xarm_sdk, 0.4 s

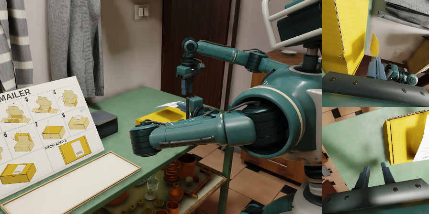R 561 -161 900, 0 0 -100, 1 100 0, 33. L 477 -5 899, 95 -31 -9, 8 -2 100, 0. Base. Camera -204 896 1359, 61 -70 -38, -75 -66 2
right.set_servo_cartesian([561.3, -160.8, 900.2, 179.8, -0.2, 179.5])
right.set_gripper_position(252)
left.set_servo_cartesian([477.3, -4.6, 899.4, 95.0, 0.2, 71.6])
left.set_gripper_position(0)
base.move(0.0, 0.0, 0.0)

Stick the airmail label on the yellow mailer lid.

right.set_servo_cartesian([572.2, -73.1, 900.1, 179.8, -0.3, 178.6])
left.set_servo_cartesian([474.2, -5.6, 869.0, 95.1, 0.3, 71.6])
left.set_gripper_position(2)
